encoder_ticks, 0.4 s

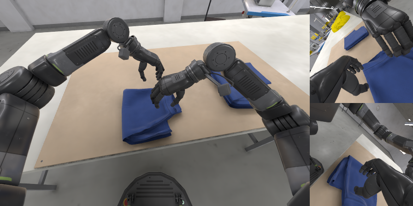R joints 71 36 -50 111 101 -79 -32, 402 -41 120, -1 17 -99, -16 97 17, 45, tips 15 17 124, 21 77 125, 4 77 125, -13 77 122, -28 79 109. L joints 93 25 -73 80 101 -71 -28, 548 15 123, -2 -1 -100, -17 98 -1, 45, tips 15 -17 124, 21 -77 125, 4 -77 125, -13 -78 122, -27 -80 110. Torso joints 201. Base. Head 0 45. Camera 142 -1 471, 60 0 -80, 0 -100 0
2851,2460,1485,3316,3198,1154,1685,45,15,17,124,21,77,125,4,77,125,-13,77,122,-28,79,109,3105,2336,1218,2955,3195,1244,1733,45,15,-17,124,21,-77,125,4,-77,125,-13,-78,122,-27,-80,110,201,0,0,2048,2047,2559

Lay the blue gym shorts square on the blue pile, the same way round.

2927,2314,1383,3329,3091,1134,1860,45,15,17,124,21,77,125,4,77,125,-13,77,122,-28,80,109,3061,2480,1251,3052,3244,1266,1668,46,15,-16,124,21,-77,125,4,-77,125,-13,-78,121,-27,-80,110,202,0,0,2048,2047,2559
